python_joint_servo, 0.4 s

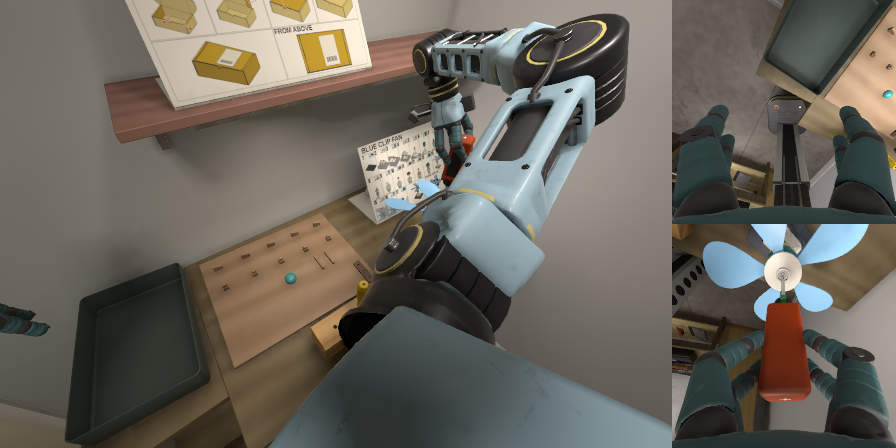R joints 32 124 -60 72 104 -101 48, 98 -706 1210, -49 2 -87, -8 -100 2, 35, tips 18 -25 130, 19 25 131, -19 26 131, -19 -25 130. L joints 105 18 -92 76 -76 96 -31, 510 47 1207, 0 0 -100, 0 -100 0, 112, tips 19 66 131, 19 -66 131, -19 -66 131, -19 66 131. Torso joints 832. Base. Head -62 45. Camera 91 -72 1535, 33 -62 -71, -88 -47 0
right.servo_j([0.558, 2.165, -1.039, 1.261, 1.821, -1.767, 0.840])
right.gripper.move(0.035)
right.move_thumb(0.018, -0.025, 0.130)
right.move_index(0.019, 0.025, 0.131)
right.move_middle(-0.019, 0.026, 0.131)
right.move_ring(-0.019, -0.025, 0.130)
left.servo_j([1.839, 0.307, -1.609, 1.333, -1.333, 1.673, -0.537])
left.gripper.move(0.112)
left.move_thumb(0.019, 0.066, 0.131)
left.move_index(0.019, -0.066, 0.131)
left.move_middle(-0.019, -0.066, 0.131)
left.move_ring(-0.019, 0.066, 0.131)
torso.move(0.832)
base.move(0.000, 0.000, 0.000)
head.move(-1.081, 0.784)

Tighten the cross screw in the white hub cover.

right.servo_j([0.567, 2.166, -1.049, 1.268, 1.819, -1.754, 0.817])
right.gripper.move(0.020)
right.move_thumb(0.019, 0.007, 0.115)
right.move_index(0.019, -0.024, 0.096)
right.move_middle(-0.019, -0.024, 0.096)
right.move_ring(-0.019, 0.023, 0.099)
left.servo_j([1.840, 0.302, -1.609, 1.328, -1.332, 1.674, -0.538])
